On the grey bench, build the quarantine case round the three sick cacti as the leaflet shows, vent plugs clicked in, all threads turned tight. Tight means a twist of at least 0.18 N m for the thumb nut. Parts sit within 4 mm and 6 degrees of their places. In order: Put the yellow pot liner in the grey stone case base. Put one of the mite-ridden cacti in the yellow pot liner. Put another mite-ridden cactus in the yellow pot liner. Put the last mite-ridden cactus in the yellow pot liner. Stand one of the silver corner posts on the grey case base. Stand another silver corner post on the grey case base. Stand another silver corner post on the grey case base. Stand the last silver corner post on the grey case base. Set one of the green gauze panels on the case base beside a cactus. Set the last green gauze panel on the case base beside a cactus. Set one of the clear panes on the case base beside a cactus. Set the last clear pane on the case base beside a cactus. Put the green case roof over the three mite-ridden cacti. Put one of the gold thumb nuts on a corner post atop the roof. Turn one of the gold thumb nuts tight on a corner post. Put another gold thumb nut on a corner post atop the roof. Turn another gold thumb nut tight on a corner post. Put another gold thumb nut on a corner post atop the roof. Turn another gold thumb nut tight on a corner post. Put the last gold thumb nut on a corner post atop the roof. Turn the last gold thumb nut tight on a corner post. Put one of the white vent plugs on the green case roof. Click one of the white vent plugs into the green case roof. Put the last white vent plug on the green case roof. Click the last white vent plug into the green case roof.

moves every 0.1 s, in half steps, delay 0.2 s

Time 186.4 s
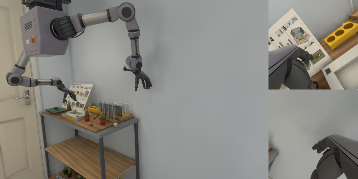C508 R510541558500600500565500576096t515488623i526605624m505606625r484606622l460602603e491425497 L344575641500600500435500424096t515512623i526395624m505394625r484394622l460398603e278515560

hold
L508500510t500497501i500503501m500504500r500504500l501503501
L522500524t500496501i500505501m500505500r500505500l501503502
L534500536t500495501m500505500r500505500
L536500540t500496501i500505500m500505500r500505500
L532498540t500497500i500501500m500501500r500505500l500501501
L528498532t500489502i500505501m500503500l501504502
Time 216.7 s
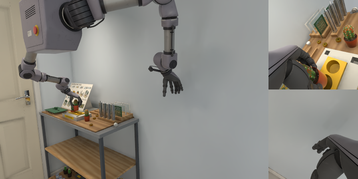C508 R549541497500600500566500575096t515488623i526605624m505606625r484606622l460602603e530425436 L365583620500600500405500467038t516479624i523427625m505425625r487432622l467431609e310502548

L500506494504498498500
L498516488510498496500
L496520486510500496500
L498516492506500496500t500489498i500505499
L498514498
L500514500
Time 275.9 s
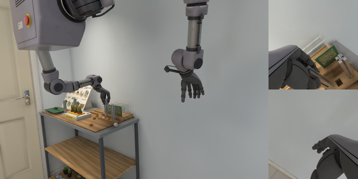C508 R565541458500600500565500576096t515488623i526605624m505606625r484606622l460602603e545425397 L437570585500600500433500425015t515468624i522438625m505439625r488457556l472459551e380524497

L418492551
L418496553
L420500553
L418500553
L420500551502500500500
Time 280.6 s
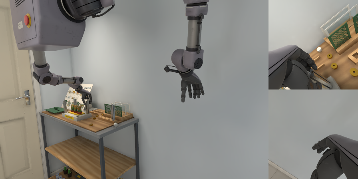C508 R565541458500600500566500576096t515488623i526605624m505606625r484606622l460602603e545425397 L393574613501600501433501426030t515476624i522430626m505431625r489460566l473462559e352509520

L566474452m500499500
L584494439
L586498437
L584498439
L584498439
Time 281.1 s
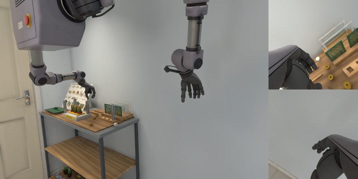C508 R565541458500600500566500576096t515488623i526605624m505606625r484606622l460602603e545425397 L405562604501600501433501426033t515477624i523429626m505429625r489460566l473462559e350512515

L586500439500498500500
L588500437
L584500437
L584498437
L582500439
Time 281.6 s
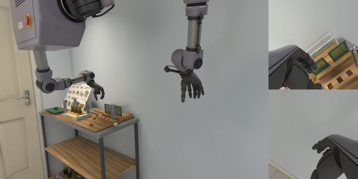C508 R565541458500600500566500576096t515488623i526605624m505606625r484606622l460602603e545425397 L428562588501600501434501425033t515477624i523429626m505429625r489460566l473462559e368522501

L580498443498500500500
L570498450
L552500464
L528500478
hold
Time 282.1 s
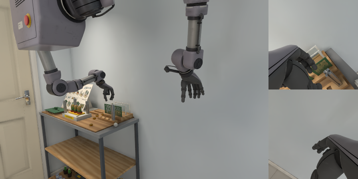C508 R565541458500600500566500576096t515488623i526605624m505606625r484606622l460602603e546425397 L449561572501600500434501425033t515477624i523429626m505429625r489460566l473462559e390525487

hold
hold
hold
hold
L508518510
L514536516500498502500
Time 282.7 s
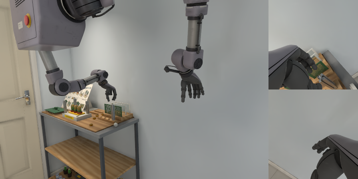C508 R565541458500600500566500576096t515488623i526605624m505606625r484606622l460602603e545425397 L452561569501600500434500425033t515477624i523429626m505429625r489460566l473462559e394525484

L512544514
L506548504
L500550500
L498550500
L500546500
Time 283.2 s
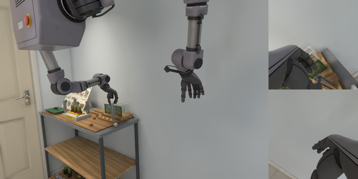C508 R565541458500600500566500576096t515488623i526605624m505606625r484606622l460602603e545425397 L454570572500600500434500425033t515477624i523429626m505429625r489460566l473462559e395524486

L500540500
L500524500
L500508500
hold
Lt500498500i500503500m500501500
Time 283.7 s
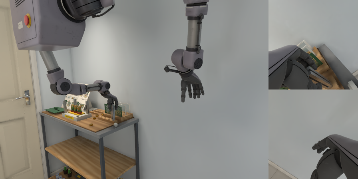C508 R565541458500600500566500576096t515488623i526605624m505606625r484606622l460602603e545425397 L454581572500600500434500425033t515477624i523429626m505429625r489460566l473462559e395524486

Lt500494500i499506500m500505500
Lt500491500m500508500
Li499506500m500510500
Li499506500m500505500
Lt500499500m500504500
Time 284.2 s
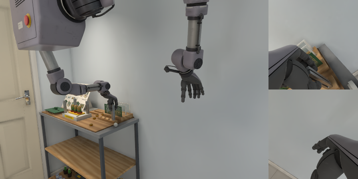C508 R565541458500600500566500576096t515488623i526605624m505606625r484606622l460602603e545425397 L454581572500600500434500425021t515471624i522435626m505435625r489460566l473462559e395524486

Lt501488496i500506498m500504498r500500499l500500499
Lt503476491i499510496m500509495r500500497l500500498
L500496500t503472489i499512495m500511494
L500480500t503476491r500500497l500500497
L500462500t503474490i499514495m500513495r500500497
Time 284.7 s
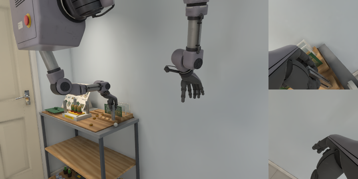C508 R565541458500600500566500576096t515488623i526605624m505606625r484606622l460602603e545425397 L454581571500600500434500425015t515468624i522438625m505439625r489460564l473462558e395525486

L500456500l500500498
L500462502t503475490m500512495r500500497l500500498
L500478502t503476491i499513496r500499497l500500498
L500490500t503478492i499512496m500511495l500499498
L500498500t503479492m500510495r500499498l500499498
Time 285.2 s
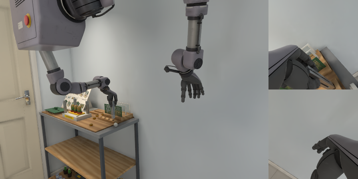C508 R565541458500600500566500576096t515488623i526605624m505606625r484606622l460602603e545425397 L454573572500600500434500425014t514468624i522438625m505439625r489460560l473462554e395525486

Lt503480493i499511496m500510496r500499498
L496498502t502481494i499510497m500509496l500499498
L472494508t502482494r500499499
L442490516r500499499l500499499
L416488523500502500500t502482494m500508496l500499499
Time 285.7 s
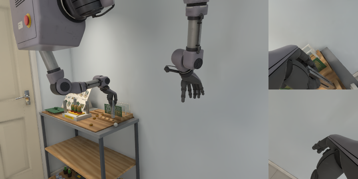C508 R565541458500600500566500576096t515488623i526605624m505606625r484606622l460602603e545425397 L453572572500600500434500425015t515468624i522438626m505439625r488458556l473461552e395525486

L402486527t502483494
L398488529i499509497l500499500
L396492529
L398494529502502500500t502481493i499510496m500509496
L398496529t502480493i499511496m500510496
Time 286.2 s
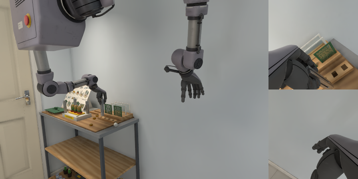C508 R565541458500600500565500576096t515488623i526605624m505606625r484606622l460602603e545425397 L430569578500600500434500425015t515468624i522438626m505439625r488457556l472460551e373525491

L398498529t503479493
L396500529t503478492i499512496
L398500529500500498500m500511495
L396500529
L398500529502502500500
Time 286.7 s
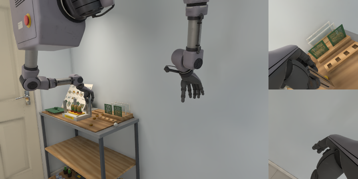C508 R565541458500600500565500576096t515488623i526605624m505606625r484606622l460602603e545425397 L403569586500600501433501426014t515468624i522438625m505439625r488457556l472460551e343516500

L406502525
L424502522
L440500518
L470500510
L488500502
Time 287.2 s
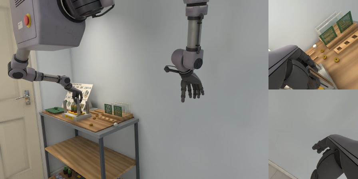C508 R565541458500600500566500576096t515488623i526605624m505606625r484606622l460602603e545425397 L379569593501600502432502427014t515468624i522438625m505439625r488457556l472460551e322499508

hold
hold
L502508500
L502516498
L502518498
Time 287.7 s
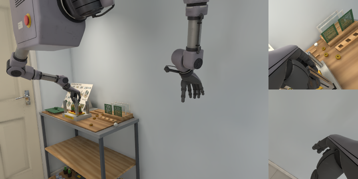C508 R565541458500600500566500576096t515488623i526605624m505606625r484606622l460602603e545425397 L376569594501600502432502427014t515468624i522438625m505439625r488457556l472460551e320495509

L498514500
L498510500
L500506500
L500504502
L500504502
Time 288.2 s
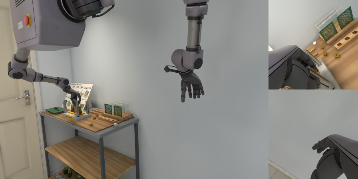C508 R565541458500600500566500576096t515488623i526605624m505606625r484606622l460602603e545425397 L376573593501600502432502427014t515468624i522438625m505439625r488457556l472460551e322499507

L500506500
L500508500
hold
hold
hold
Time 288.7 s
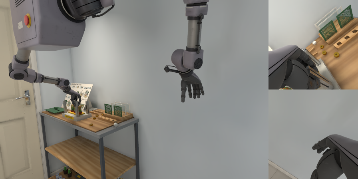C508 R565541458500600500566500576096t515488623i526605624m505606625r484606622l460602603e545425397 L376575593501600502432502427014t515468624i522438625m505439625r488457556l472460551e323500507

L500510500
L500522500
L500528500
L502524500t502484495i499509497m500508497
L500514500t501494499i500503499m500503499
L500506500t500501500i500499500m500499500
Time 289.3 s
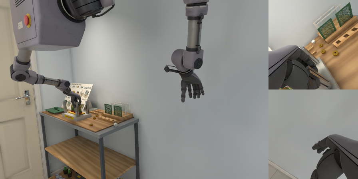C508 R565541458500600500566500576096t515488623i526605624m505606625r484606622l460602603e545425397 L376579593501600502432502427014t515468624i522438625m505439625r488457556l472460551e326503506

hold
Li500499500m500499500
Lt500501500i500499500m500499500
Lt500503500i500497500m500497500
Lt500506500i501494500m500493500r500501503l500501502
Lm500494500r500501505l501502505
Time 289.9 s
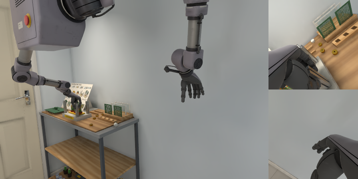C508 R565541458500600500566500576096t515488623i526605624m505606625r484606622l460602603e545425397 L376580594501600502432502427019t515470624i522436626m505437625r488457556l472460551e328504506

Lr500501506l501503506
Li500499500m500499500r500501506l500502506
Lr500501505
L500494500r500501504
L500470500l500500501
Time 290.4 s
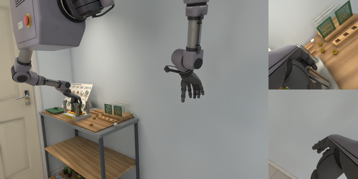C508 R565541458500600500566500576096t515488623i526605624m505606625r484606622l460602603e545425397 L376581593501600502432502427030t514476624i522430626m505430625r488459562l473463557e328504506

L500444500
L498424502
L502418500t501499500i500502500m500502500
L520426500504502494500t501495500i499506500m500505500
L544438500510506488500
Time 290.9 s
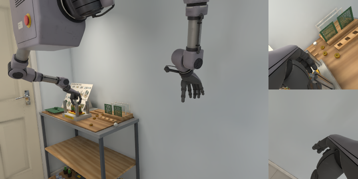C508 R565541458500600500565500576096t515488623i526605624m505606625r484606622l460602603e545425397 L376570593500600502432502427031t514476624i522430626m505430625r489460566l473463559e320497508

L568464502510506488500t500496500i499506500m500505500
L582486505508504490500t500496500m500504500
L578498505
L560500504504502496500t500497499i500503499m500502499
L530500504t501490497i500506498m500505498r500500498l500500498
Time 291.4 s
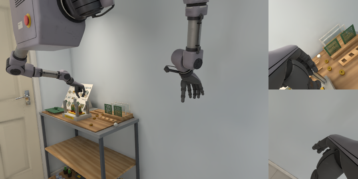C508 R565541458500600500566500576096t515488623i526605624m505606625r484606622l460602603e545425397 L389557594508599508430512429019t515471624i522438626m505437625r489460566l473463559e320495510

L510500500t500499500i500499500m500501500r500500501l500500501
Lt500497500i500501500m500502500r500501500l500499500
Lt500494498i500503499m500503499r500500498l500499498
Lt499502501i500499500m500498500r500500501l500500501
Lm500498501r500500501l500501501
